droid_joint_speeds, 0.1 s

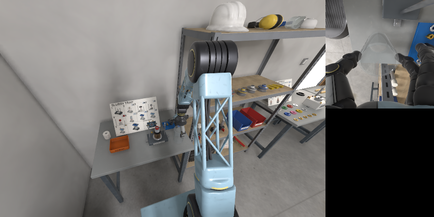R joints 11 28 -3 117 3 35 -16, 613 -135 920, 0 0 -100, 100 0 0, 84, tips 0 -57 176, 30 94 176, 0 49 178, -30 94 176. Torso joints 492. Camera 24 179 1656, 76 -22 -61, -28 -96 0

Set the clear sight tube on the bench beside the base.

[0.01, 0.02, 0.00, 0.00, 0.00, -0.01, -0.01, 0.55, 0.000, 0.000, 0.000, 0.000, 0.000, 0.000, 0.000, 0.000, 0.000, 0.000, 0.000, 0.000, -0.001]
